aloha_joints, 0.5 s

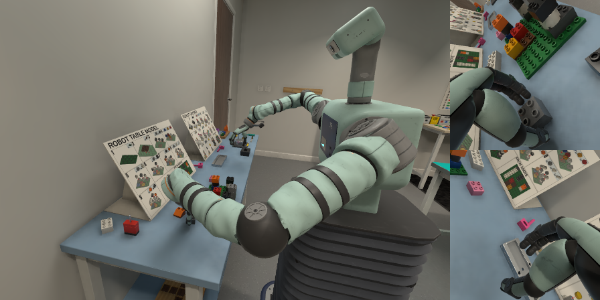R joints 26 98 -33 117 97 -42 19, 442 -370 132, 0 0 -100, 91 42 0, 46, tips 13 10 104, 18 68 105, 3 69 105. L joints 55 48 -54 83 114 -68 -33, 514 147 20, 0 0 -100, -13 99 0, 46, tips 13 -10 104, 18 -69 105, 4 -69 105. Torso joints 256. Base. Camera 291 714 483, 19 -92 -33, -97 -22 5
[0.957, 0.843, -0.943, 1.444, 1.997, -1.190, -0.582, 0.58, 0.013, -0.010, 0.104, 0.018, -0.069, 0.105, 0.004, -0.069, 0.105, 0.446, 1.718, -0.573, 2.038, 1.692, -0.729, 0.336, 0.57, 0.013, 0.010, 0.104, 0.018, 0.068, 0.105, 0.003, 0.069, 0.105, 0.256, 0.000, 0.000, 0.000]

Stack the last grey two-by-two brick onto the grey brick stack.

[0.958, 0.844, -0.946, 1.445, 1.997, -1.188, -0.583, 0.40, 0.013, -0.017, 0.104, 0.018, -0.061, 0.105, 0.004, -0.061, 0.105, 0.446, 1.718, -0.573, 2.038, 1.692, -0.729, 0.336, 0.57, 0.013, 0.010, 0.104, 0.018, 0.069, 0.105, 0.003, 0.069, 0.105, 0.256, 0.000, 0.000, 0.000]
